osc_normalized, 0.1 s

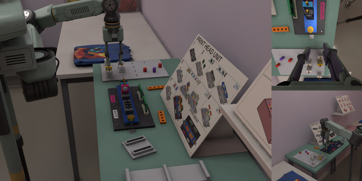R 565 205 129, 0 -1 -100, -97 23 0, 40. Base. Camera 182 -994 644, 33 82 -47, 93 -38 -1

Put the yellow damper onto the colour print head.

[0.011, 0.148, -0.007, 0.002, 0.003, -0.011, 0.34, 0.000, 0.000, 0.000]
